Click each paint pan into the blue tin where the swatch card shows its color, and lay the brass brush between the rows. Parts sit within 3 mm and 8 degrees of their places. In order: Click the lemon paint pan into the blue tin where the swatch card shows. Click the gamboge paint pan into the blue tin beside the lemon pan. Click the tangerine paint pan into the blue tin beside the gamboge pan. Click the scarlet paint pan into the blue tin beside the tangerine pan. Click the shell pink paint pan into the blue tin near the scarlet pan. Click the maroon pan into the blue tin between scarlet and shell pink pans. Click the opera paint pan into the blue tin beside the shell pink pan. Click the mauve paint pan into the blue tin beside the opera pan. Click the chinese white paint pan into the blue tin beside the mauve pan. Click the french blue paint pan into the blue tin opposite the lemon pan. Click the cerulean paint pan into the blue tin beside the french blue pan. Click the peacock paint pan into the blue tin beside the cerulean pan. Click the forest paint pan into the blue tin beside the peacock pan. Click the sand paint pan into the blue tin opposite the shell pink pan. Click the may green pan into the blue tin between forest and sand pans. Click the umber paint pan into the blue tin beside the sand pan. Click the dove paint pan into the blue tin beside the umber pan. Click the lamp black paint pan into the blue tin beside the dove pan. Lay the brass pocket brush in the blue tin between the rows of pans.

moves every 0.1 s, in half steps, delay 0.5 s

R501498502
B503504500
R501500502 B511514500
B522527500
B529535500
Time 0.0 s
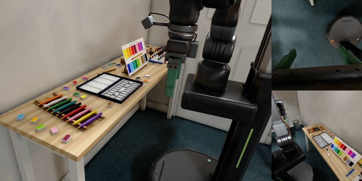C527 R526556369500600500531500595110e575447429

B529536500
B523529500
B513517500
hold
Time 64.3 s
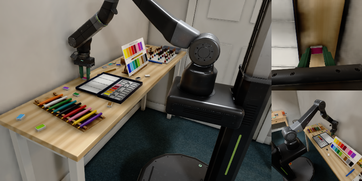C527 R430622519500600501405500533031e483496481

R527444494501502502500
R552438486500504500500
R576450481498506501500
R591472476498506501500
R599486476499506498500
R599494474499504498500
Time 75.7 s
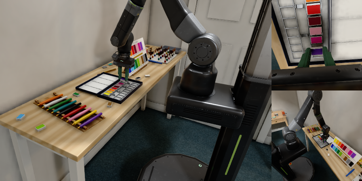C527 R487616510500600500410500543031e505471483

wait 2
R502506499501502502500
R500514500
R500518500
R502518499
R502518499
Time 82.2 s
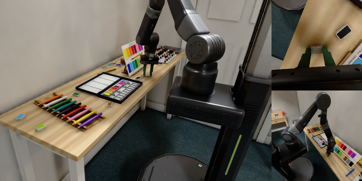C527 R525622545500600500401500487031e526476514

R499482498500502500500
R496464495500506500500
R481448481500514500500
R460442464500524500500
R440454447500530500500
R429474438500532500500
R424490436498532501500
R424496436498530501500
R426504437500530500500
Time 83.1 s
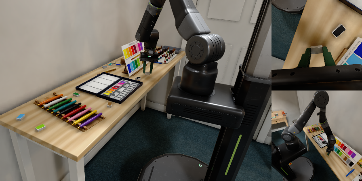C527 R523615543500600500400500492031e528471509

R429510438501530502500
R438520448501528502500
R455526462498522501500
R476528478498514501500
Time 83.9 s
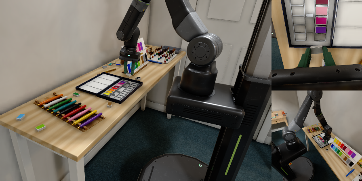C527 R493611519500600501407500536031e512468487

hold
R500508500
R498516501500502500500
R499518498
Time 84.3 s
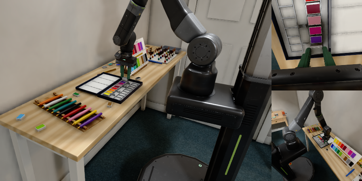C527 R490616516500600500410499543031e507471487

R499516498
R502518499
R502522499
R502522499
R502526499
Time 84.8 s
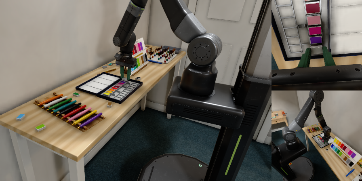C527 R490618516500600500410500544031e506473488

R502528499
R502526499
R502516499
R502506499
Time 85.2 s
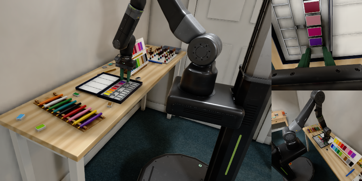C527 R490621516500600501410499544031e504475489

R502498499
R501492497
R501490498
hold
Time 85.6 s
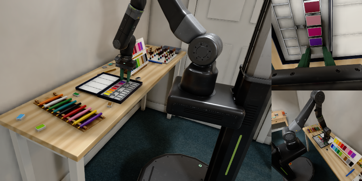C527 R490621516499600501410499544031e504475489

hold
hold
R502496499498500501510
hold
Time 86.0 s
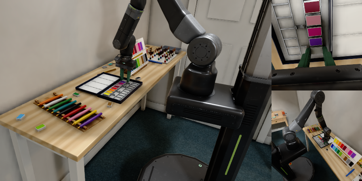C527 R490621516500600501410499544031e504475488

hold
hold
hold
hold
R499496498
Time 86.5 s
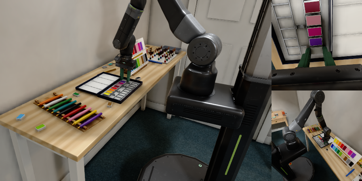C527 R490620516500600501410499543031e504474488

R499480498
R498460501500496500500
R484436509500490500500
R464422519500486500500
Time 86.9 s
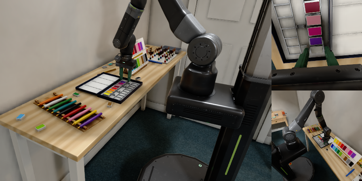C527 R490620516500600501410499544041e505474488

R440432531500484500500
R423454541500482500500
R412476546499482498500
R408490549500482500500
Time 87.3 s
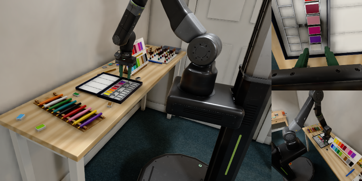C527 R489614517500600500409500542041e507471487

R410496555500482500500
R414498560501482502500
R428498572501482502500
R449500585500482500500
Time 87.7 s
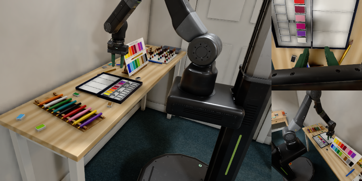C527 R475602524500600500405500530041e511467484

R481500596500482500500
R510500600501482502500
R536496596501482502500
R553498590503482501500
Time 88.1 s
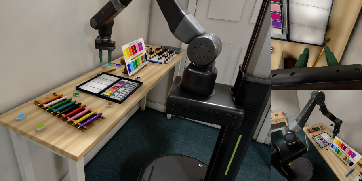C527 R456601537500600500401500517041e503476489

R564502585503482501500
R567508582500484500500
R564522579500484500500
R558534574502482499500
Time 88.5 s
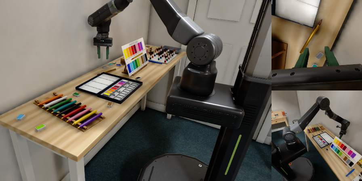C527 R453601557500600499400500504041e501486500

R546548555502484499500
R529554533500488500500
R513546515500492500500
R505530503502494499500
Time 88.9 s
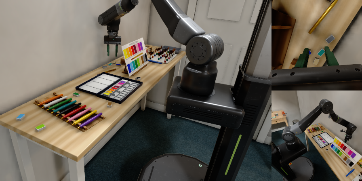C527 R466602576500600499400500491041e507489511

R502512499
R501502498
hold
hold
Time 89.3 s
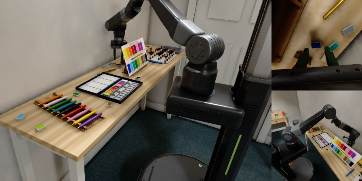C527 R474613587500600499402500480041e509498520

hold
hold
R501506497
R501516496499502503500
R501522496
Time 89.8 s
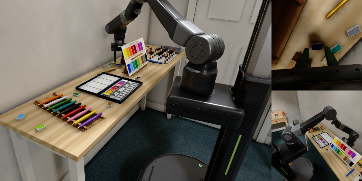C527 R475616587500600500402500478041e509501522

R501520497
R500514500
R500508500
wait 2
R501498497502500499460
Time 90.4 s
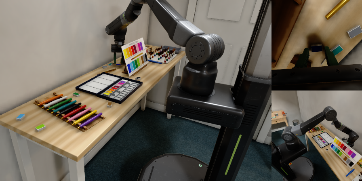C527 R475619587499600499402499479041e508502522

hold
hold
hold
hold
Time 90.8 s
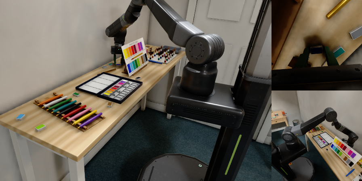C527 R475622587499600499402499479041e508504523

hold
hold
hold
R501476496
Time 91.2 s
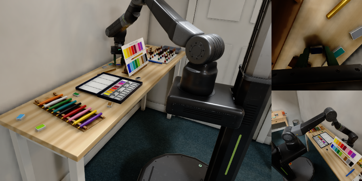C527 R475622587500600500402500479041e508504523

R499454490500502500500
R488438462500508500500
R476440430500514500500
R465454406500516500500
R461476395500516500500
R460492391498516501500
